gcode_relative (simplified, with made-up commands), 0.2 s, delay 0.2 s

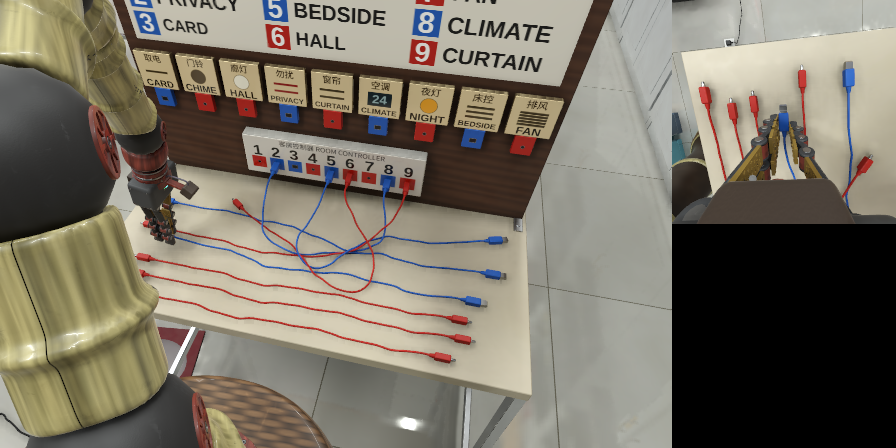R 559 308 49, 2 12 -99, 99 -13 0, 15. Camera -42 -175 820, 66 12 -74, 17 -99 -1

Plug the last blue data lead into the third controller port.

G91 G1 X-17.2 Y-17.7 Z35.5 A0.0 B0.0 C-7.4 S0.2
